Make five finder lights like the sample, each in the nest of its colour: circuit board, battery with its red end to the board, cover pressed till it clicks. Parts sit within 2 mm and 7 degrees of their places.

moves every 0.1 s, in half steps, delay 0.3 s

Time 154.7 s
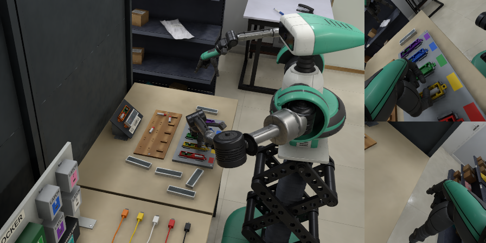C534 R548739715499600499403499525070t515488623i515601625m506543576r490541566l479539560e656680715 L538761597499600500478500402004t517467607i518439608m507456574r490460566l479461559e551688497

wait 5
R494502492500506500500t500510501i500495500 L499490498
R485506483500514500500t500516501i500490500 L496480493
R473510469500522500500t500515499i500491500 L485474478500498500500
R463512458500530500500t500511494i500495498 L472474462500496500500t500503500i500497500e518486473
R451518442502540499500t500511487i500493490 L459474444500496500500t500509501i499491500e525486465
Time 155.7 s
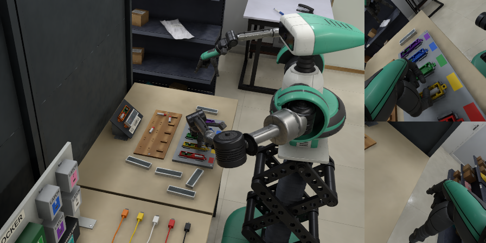C534 R547739715499600499403499526067t515490623i515600626m506543574r490541566l479539560e656680715 L538761597499600500478500402004t517467607i518439608m507456574r490460566l479461559e551688497

R441522431502550499500t500511484i500489483 L450474431500496500500t499514500i498487500
R432526422500558500500t501510488i501489484e375566491 L440472420500494500500
R428528417501562502500t501511494i501491491e358564474 L435470414500492500500t499506499
R424528415503564501500t501510498i501490497e348562455 L434468412499492498500
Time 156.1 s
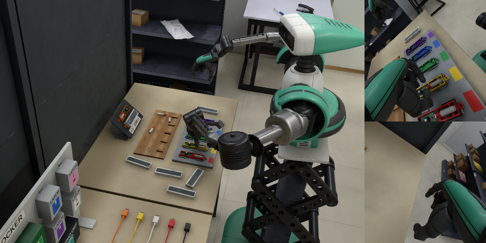C534 R540742707499600499411500545042t515509618i515588624m506543574r490541566l479539560e646687717 L533756590499600500480500402009t517470607i518436608m507456574r490460566l479461559e554686492

R425528412502564499500t501512499i501490499e346560433 L436470411499494498500
R425528412500564500500t501508500i501495500e355550414 L436470411498494501500
R425530412500564500500i501495500e364540398 L436470411498494501500
R426528414502564499500t500497501i500499500e374530381 L439470417498494501500
